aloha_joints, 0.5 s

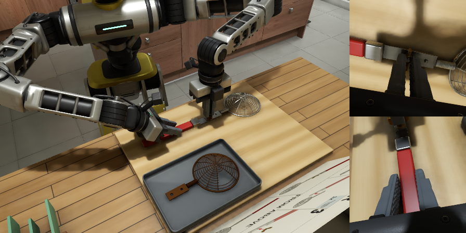R joints 95 22 -109 94 -45 34 -57, 408 98 892, -15 75 -64, 98 20 1, 23. L joints 108 55 -108 118 -82 82 -109, 385 215 902, 0 0 -100, -19 98 0, 8. Torso joints 340. Base. Camera 952 -34 1468, -71 18 -69, 29 96 -5
[1.880, 0.965, -1.879, 2.059, -1.438, 1.440, -1.896, 0.07, 1.651, 0.376, -1.895, 1.649, -0.780, 0.592, -0.997, 0.21, 0.340, 0.000, 0.000, 0.000]

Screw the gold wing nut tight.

[2.010, 0.964, -1.829, 2.060, -1.302, 1.547, -1.912, 0.63, 1.669, 0.424, -1.871, 1.666, -0.762, 0.647, -1.020, 0.45, 0.340, 0.000, 0.000, 0.000]
